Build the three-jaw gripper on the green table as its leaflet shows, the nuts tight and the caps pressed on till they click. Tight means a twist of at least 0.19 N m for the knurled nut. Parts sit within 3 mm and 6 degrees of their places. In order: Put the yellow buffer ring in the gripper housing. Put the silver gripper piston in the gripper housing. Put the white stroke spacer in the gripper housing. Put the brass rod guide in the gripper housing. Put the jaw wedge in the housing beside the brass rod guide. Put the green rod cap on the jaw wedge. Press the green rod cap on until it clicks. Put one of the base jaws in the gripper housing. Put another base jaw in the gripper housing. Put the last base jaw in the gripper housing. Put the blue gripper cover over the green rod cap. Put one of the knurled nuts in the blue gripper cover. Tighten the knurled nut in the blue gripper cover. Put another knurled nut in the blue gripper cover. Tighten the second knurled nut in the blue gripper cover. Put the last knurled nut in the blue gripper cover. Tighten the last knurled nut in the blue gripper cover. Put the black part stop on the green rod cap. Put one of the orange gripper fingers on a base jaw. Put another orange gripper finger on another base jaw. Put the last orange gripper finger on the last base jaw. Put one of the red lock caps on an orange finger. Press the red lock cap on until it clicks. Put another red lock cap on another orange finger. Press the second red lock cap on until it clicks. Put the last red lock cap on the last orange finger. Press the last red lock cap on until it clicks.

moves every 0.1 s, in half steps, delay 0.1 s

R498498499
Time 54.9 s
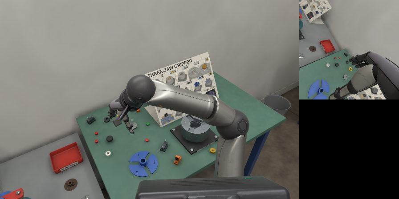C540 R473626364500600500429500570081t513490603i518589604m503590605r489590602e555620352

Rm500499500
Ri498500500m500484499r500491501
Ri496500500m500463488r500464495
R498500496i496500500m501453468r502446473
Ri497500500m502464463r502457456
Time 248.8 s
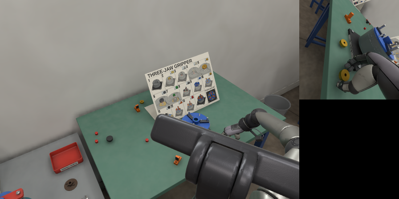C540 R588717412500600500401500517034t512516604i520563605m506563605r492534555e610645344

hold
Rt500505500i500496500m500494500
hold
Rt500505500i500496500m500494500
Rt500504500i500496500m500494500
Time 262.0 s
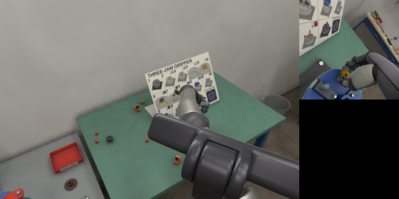C540 R555692441499600501595501531017t516524605i521552605m505554605r492534549e531630358

hold
Ri498495498r500501499
hold
hold
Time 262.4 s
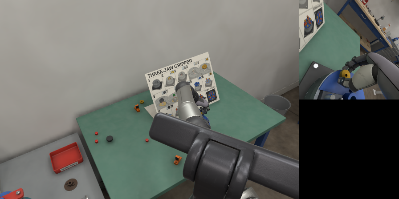C540 R555693441500600501599500514017t514524605i520552605m506555605r492535547e533636361

R500496494500500500500
hold
hold
hold
hold
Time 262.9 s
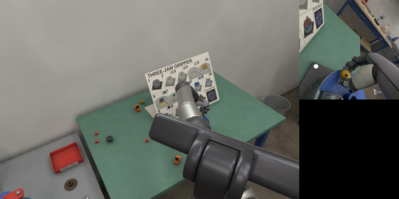C540 R555692441500600502599500513017t514523605i520552605m506555605r492536547e533636361

R500496494500500500500
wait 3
R498498490497498500500t498512497i500497499m499494498
R497498487496496499500t500503500i500499500m500499500
R496498486496492499500t500499500i500501500m500501500
R496498489497482500500t500498500i499503500m501503500
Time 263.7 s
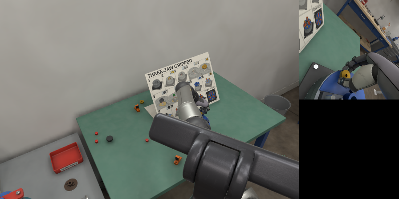C540 R555692441500600502599500514019t514522605i520552605m505555606r492536547e533635360

R495500491497446500500t499497500i499503500m500504500
R495500493497408500500t499497500i500503500m500504500
R495500493496376499500t499498499i500503500
R498500493498360499500i500502500
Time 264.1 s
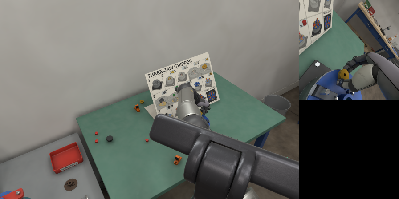C540 R555692440500600500589500545027t514518605i520556605m506560606r492536547e530624355

R498502493498352499500r500500501
R497502495500348500500
R490500497502348501500
R488498498502350504500
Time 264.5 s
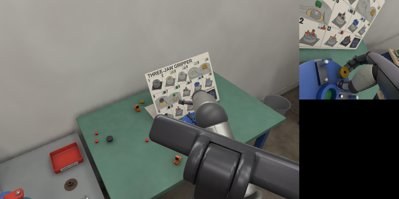C540 R556693439501600498526502597030t514518604i520560606m506560606r492536548e553610353

R488492498503352505500i500497499
R497488500505352504500i500497499
R510488503505358504500m500498499
R517490504503364503500t499501500i500501500r500499503
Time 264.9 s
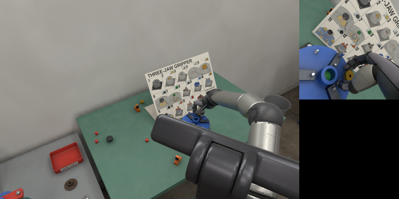C540 R553693439501600499444502583029t514518604i520558605m506561606r492536548e586625355

R516496500502384504500t499505500i500497501m500495500r500498507
R508500496502422504500
Rt500505500i500496500m500496500
R500498494502492501500t500499500i500494500m500495500r500500502
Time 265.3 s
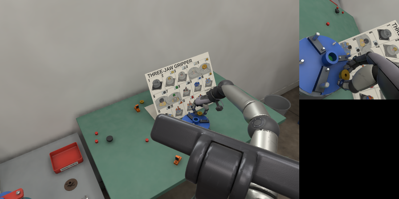C540 R555692440500600500407500537022t513521604i520556606m506556605r492534554e584639361

R501498496500522500500t500501500i500498500m500499500
R500498497498562499500t500508498i500496499m500496498r500500499
R500500497498600499500t501514496i499494497m499493497r500500497
R497500495500628500500t501517495i499492497m499491496
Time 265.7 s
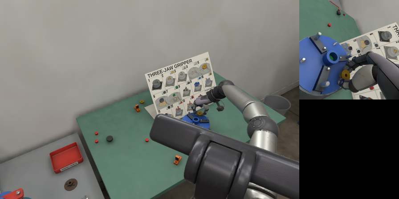C540 R555692440501600500414501552020t513522604i520553606m506556605r492534555e588632357

R497502495502642501500t501515496r500500498
R500500494502646501500t502515496i499492498m500490497r500500498
R504500495500648500500i499494499r500500498
R508498496501650498500m500489496r500500498
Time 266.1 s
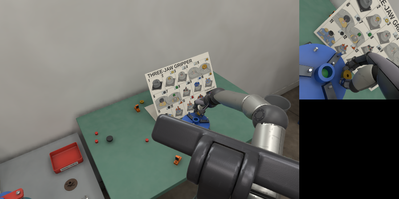C540 R554693440500600498476502597016t511525604i520551605m505557605r492534552e570612353

R510496498503652497500i498494498r500500498
R507496498504654495500
R504496495503652497500t500512496i497490496m499488496r500501498
R500496494503642497500
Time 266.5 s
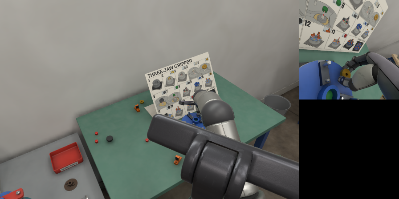C540 R555693440499600499558501581017t517525604i520554606m505555605r492534550e534618354

R498498493500630497500t496514496m500492497r500501498
R496498492500610497500t495515495i499492497
R496498489500572497500
hold
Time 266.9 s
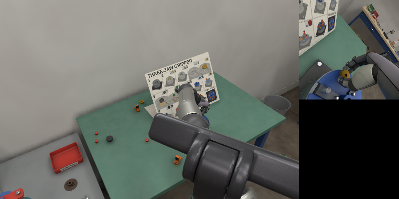C540 R555693441499600501597501523017t515523604i520552605m505554605r492535547e532634360

Ri498493498r500501499
R496496489497504500500
hold
hold
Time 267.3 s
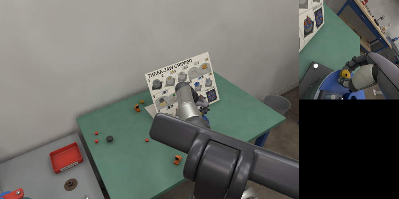C540 R555693441500600501599500514017t515524604i520552605m505555605r492536547e533636361

hold
R498496493500500500500
hold
Rt496515496
R498496493
hold
R498496490t498508498i500497499m500496499
R496498489497498500500t501500500i500501500m501500500
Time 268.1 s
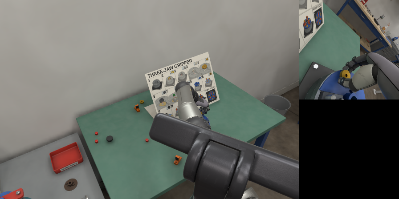C540 R555693441500600501599500513017t514523605i520552605m505555605r492536546e533636361

R496498486497494500500t500499500i500502500m500502500
R496498489497490500500t500498500i500503500m500503500
R495500491497466500500t499497500i499503500m499504500
R495500493497426500500m500503500
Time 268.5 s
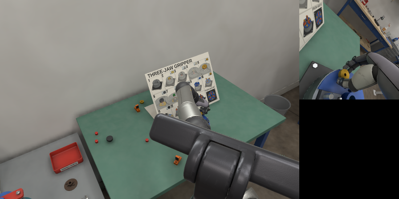C540 R555692440500600501599500516024t515520605i520556605m506558605r492536546e532634360

R495500496498390499500
R497498495498366499500
R498500493500356500500t500500499
R500500494500350500500
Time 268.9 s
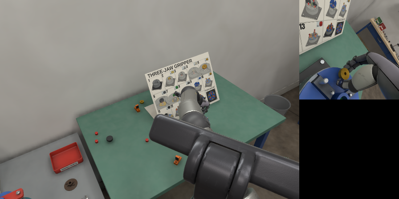C540 R555693440500600499572501570027t515519605i519558606m506560605r492536546e534618353

R494500495502348501500
R490498497503350503500i501497499
R488494498503352503500
R493490499503352503500i500494498
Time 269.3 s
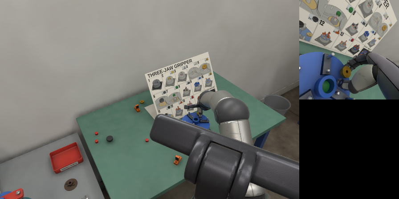C540 R555694439501600498494503600029t515519604i520559605m505561606r492536546e569612353

R503488503503354503500i500497499m500498499
R516490503505360504500t499500500i500502500r500500501
R520494501503370503500t498500501i500501501m500497500r500498509
R514500496502402504500t498503500i500498501m500496500
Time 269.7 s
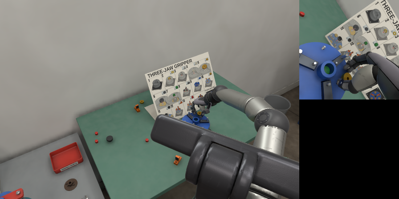C540 R554692440502600499423502563026t514519604i520557604m505559605r492536547e587632358

R504500495502442504500t499504500m500496500
R500500494500478503500t499505500i500496500m500495500
R500498494500504500500t500504500i500495500m500501500
R500498497498542499500t500499500i500499500m500499500
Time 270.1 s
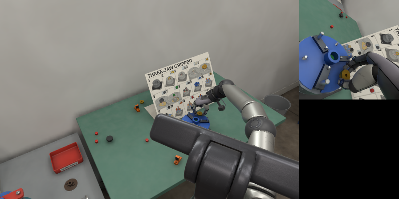C540 R555692440500600500406500535021t513522604i520554605m505556606r492534555e584638361

R500500497498582499500t501505498i499498499m500496498
R497500497500616500500t501511497i499495498m500492497r500500497
R495500496500636500500t501512497i499494498
R497500495502644501500t501513497i499494498
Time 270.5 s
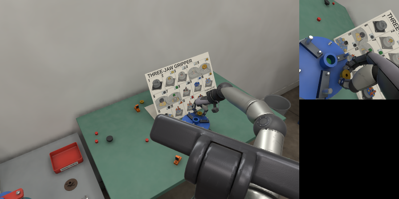C540 R555693440501600499432502573018t513523604i520552605m506556605r492534554e587625355

R501500496503646500500t502514496m499492497r500500498
R507498495501650498500t504515496i499495499m499490497r500500498
R510496498503652497500t505513496r500500498
R508496499503654497500t504511497i498493498m500487496r500500498
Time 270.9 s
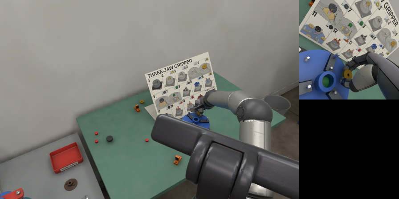C540 R554693440499600498507502600017t512527603i521553605m505559605r492534551e554610353

R505496497504654495500
R501496496503648497500t498511496i497490496m500490496r500501498
R498496493503636497500t495513496i498490497m499492497r500501498
R498498493500622497500
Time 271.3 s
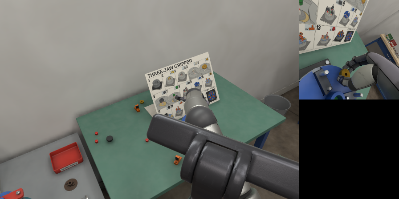C540 R555693441499600500581501559017t518524604i520553605m505555605r492534549e530625355

R498498490500590497500
R499498489500554497500t496514495i498493497r500501499
hold
hold
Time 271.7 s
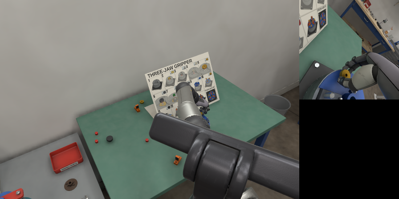C540 R555693441500600501599500515017t515524604i520552605m505555605r492535547e533636360

R496496489497502500500t495515496i499493498
hold
hold
hold
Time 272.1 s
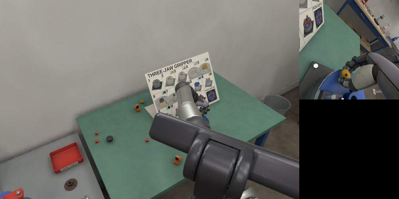C540 R555693441500600501599500513017t515524604i521553605m505555605r492536547e533636361

R500496494500500500500
Rt494514495m501493497
hold
hold
R498496490t496511496i499496498m500494498
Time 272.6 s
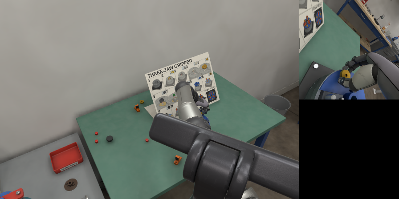C540 R555693441500600501599500513017t513524604i520552605m506556605r492536547e533636361

R497498487498496499500t500504499i500499499m499498499
R497498487498492499500t501500500i500501500m499501500
R497498487497482500500t501498500i500502500m500502500
R498498490497448500500t499497500i500503500m500503500
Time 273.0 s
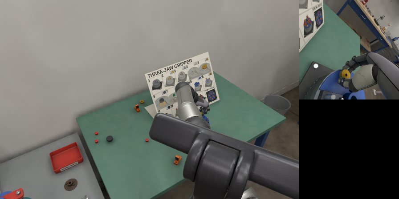C540 R555693441500600501599500515020t515522605i521554605m505557605r492536547e532635360

R495498493497408500500t499497500i499503500m500503500
R495500493498374499500
R497500495498358499500i500501500
R497500495500352500500
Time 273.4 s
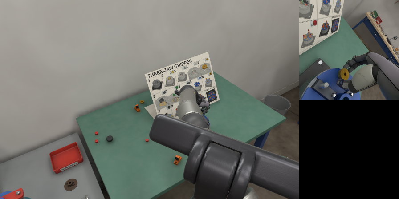C540 R555693440499600499579501562027t514519605i520557605m505560605r492536547e532620354

R495500496500350500500
R491500495502350501500
R488496495503350503500
R488492498503350503500i499496500
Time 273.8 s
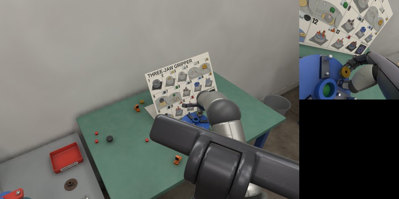C540 R555694439501600497506503600029t514519605i521560605m505560605r492536547e563611353

R497490500503350503500i499496500m500498500
R509488502505356504500i500499500
R517490504505366504500i500502500r500499502
R516494500502386504500t499505500i500495500m500495500r500498508
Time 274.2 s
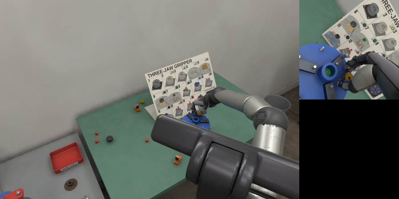C540 R553693439502600499429502570026t514519605i521556605m505559605r492536547e587630357

R508500496502422504500i499495500r500498508
R502500494500460503500t499505500i499495500m500495500
R501500496499492502500t499502500i499499500m500499500
R501500496500522500500t500508498i499496499m500496499r500500499
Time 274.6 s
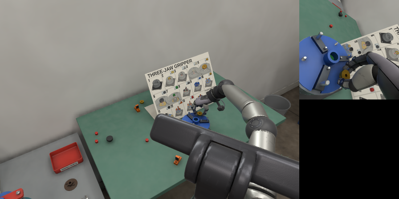C540 R555692440500600500406500535020t513522605i520554606m505556606r492534555e584638361

R500500497498562499500t500514496i499493498m500493497r500500497
R500500497501598498500t501517495i499491497m500491496
R495500496500626500500t501515495r500500498
R495502496502642501500r500500498
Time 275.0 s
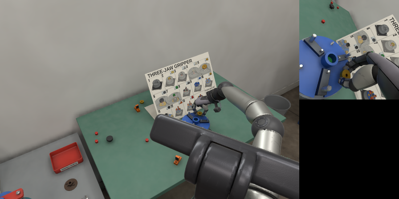C540 R555693440501600499425501566018t513524604i520552605m505556605r492534553e588628355

R498502496502648501500r500500498
R504500495501648498500t503515495i499495498r500500498
R508498496501650498500
R510496498503652497500t505512497i499494498m500487496r500500498
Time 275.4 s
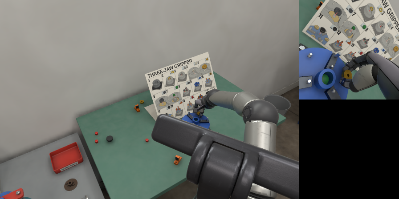C540 R554693440500600498497502600016t511526603i520552605m505558605r492534550e559610353

R507496498503654497500
R503494497503648497500t501511497i498490497r500501498
R498496493503610497500t497513496m499491497
R495496491503562497500
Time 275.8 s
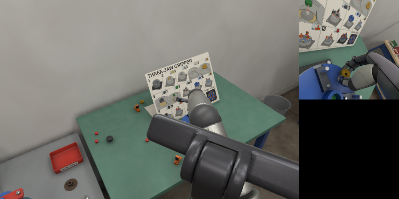C540 R555693441499600499573501568017t518524604i521553605m505554605r492534548e531622354

hold
Rt495514496m500493497r500501499
R498498490498502499500
hold
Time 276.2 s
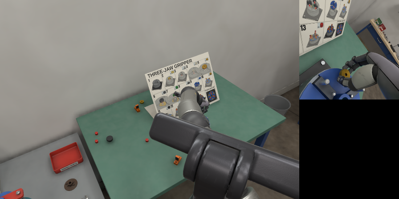C540 R555693441500600501584500554017t517525604i521553605m505555605r492535547e529624354

hold
R500496494500500500500
hold
Rt495513495i498492497m500491496r500501500
hold
Rt496509498i499495499m500494498
R499496492498498499500t500502500i500499500m500499500r500499500
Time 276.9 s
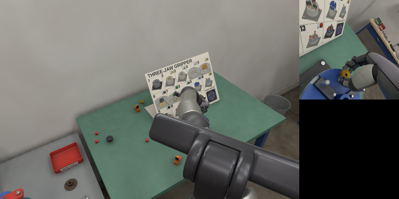C540 R555693441500600501584500554017t516524604i521552605m505555605r492536547e529624355

R498498490498496499500t501499500i500501500m500501500
R498498490498492499500t500498500i500502500m500503500
R498498493497474500500t499497500i500503500m500504500
R498500496497434500500t499497500i500503500
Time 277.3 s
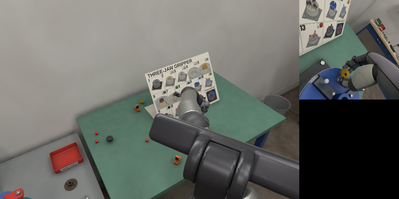C540 R555693440500600501583499556022t517522604i522556606m505557605r492535547e529623354

R498500496497392500500
R498502496498364499500t500499500
R494500495500352500500t498500500i499502500r500499503
R490498497502350501500t498500500r500499504
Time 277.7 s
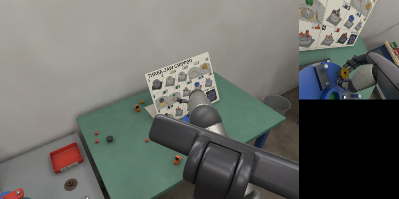C540 R556693439500600498539501592027t516520604i522559606m505560606r492535547e547611353

R488494498503350503500i499500499
R493492499503350503500i499499499
R502490501503352503500
R512490502503360503500m501498499
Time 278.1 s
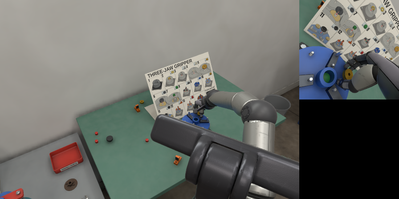C540 R553694439501600498455502589028t514520604i520559605m505560606r492534551e584622355

R514490502503368503500t498501500m501498500r500499505
R510496498502398504500t498505500i500497501m501495500
R504498495502436504500
R500500494500474503500t499502500i500496500m500495500
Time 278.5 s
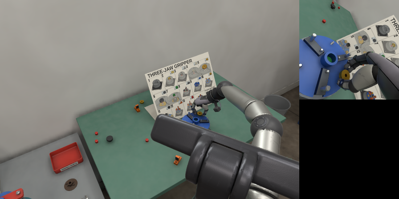C540 R555693440501600500409501540024t513521605i520558605m506557605r492533555e584638361

R500498494500500503500t499499500i500494500m500499500
R498498496500538500500i500494500
R500498497500578500500i500494500
R497500497498614499500t500505499i499498499m500496499
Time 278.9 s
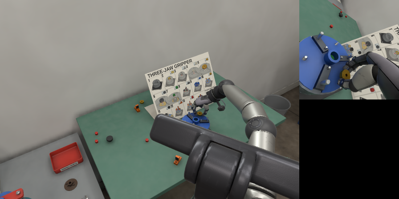C540 R555693440500600500410500544022t512521605i520553606m506557606r492533556e587635358

R495500496500634500500t501512497i499496498m499493498r500500498
R498502496502646501500t502517495i498494497m499490496
R503500497503648500500t502517495i499494498r500500497
R508498496503650500500m500489496
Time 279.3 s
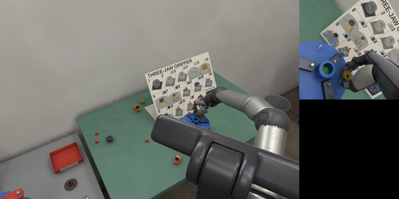C540 R553693439500600498464502593016t512525604i519550604m505557606r492533554e575615354

R513494497503652497500t502512496m500487495r500500498
R511494499503634497500t501511497m499487496r500500498
R508494496503590497500t499510497i499493498r500500498
R506494492503546497500m499486495r500500498
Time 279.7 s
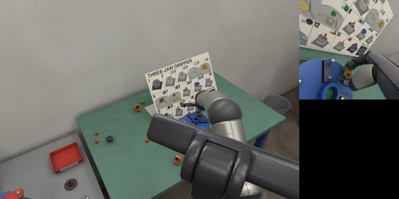C540 R554693441499600499542501591014t516527604i520551605m505557606r492533551e541613353

hold
Rt496512496r500500498
hold
R501496496500500500500
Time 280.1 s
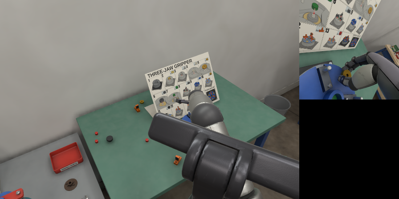C540 R554693441500600500553500585014t516527604i521550605m506557606r492533549e537615352

Rt494512496i498494498r500501499
hold
hold
R500496497500500500500
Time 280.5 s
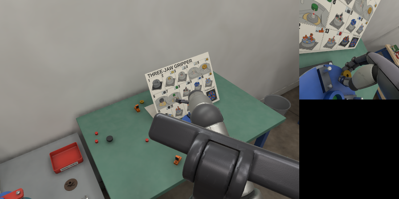C540 R554693441499600501553500585014t515526604i520550605m506556606r492534548e537615353

Rt495513495i499495498m499488495r500501499
hold
hold
hold
R500496497500500500500t495513495i499497499r500501500
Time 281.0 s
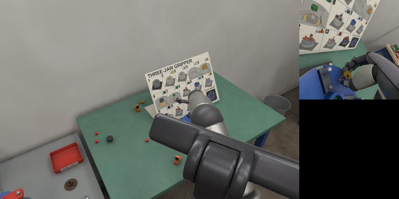C540 R554693441499600501554500584014t514526604i520549604m505556605r492535547e537615353

hold
hold
hold
R505496491498498499500t497509497i500499499m500492497
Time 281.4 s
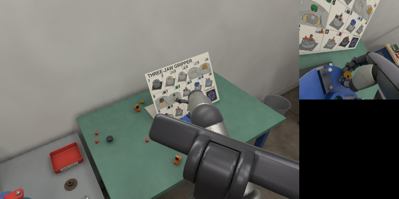C540 R553693441499600502554499584014t513525604i520548604m505556605r492536547e537615353

R509496486497494497500t500502500i500499500m500498500
R510496485497490497500t500499500i500501500m500501500
R509496486497480497500t499498500i500502500m500502500
R507498488497444497500t498497499i499503499m500503499
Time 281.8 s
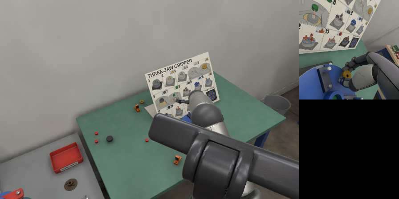C540 R554693441499600501551499586018t514524604i521551605m505558606r492536547e539614352

R505500491496400499500t499497499m500503499
R501502493497370500500t500497500i499499499
R497500495499356502500t500499500i499497499m499500500
R494496498503352503500i499495499m500499500
